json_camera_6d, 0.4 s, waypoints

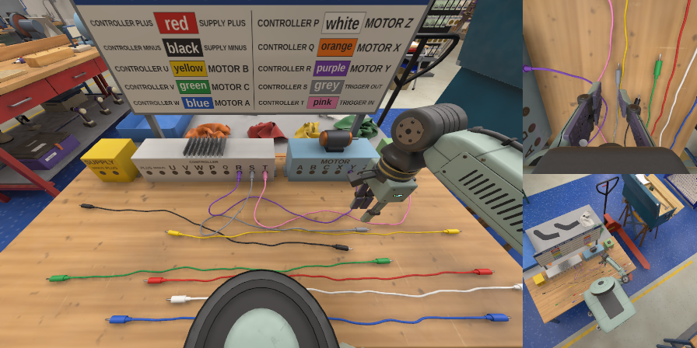R 269 95 459, 1 69 72, 3 72 -69, 28. Base. Head 0 46. Camera 478, 0 -69 -72
{"arm": {"position": [0.269, 0.095, 0.459], "rotation": [1.000, -0.029, 0.009, 0.027, 0.720, -0.693], "gripper": 0.028}, "base": [0.000, 0.000, 0.000], "head": [0.002, 0.807]}

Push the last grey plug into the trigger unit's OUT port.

{"arm": {"position": [0.272, 0.111, 0.465], "rotation": [0.999, -0.037, 0.002, 0.028, 0.720, -0.693], "gripper": 0.025}, "base": [0.000, 0.000, 0.000], "head": [0.005, 0.805]}
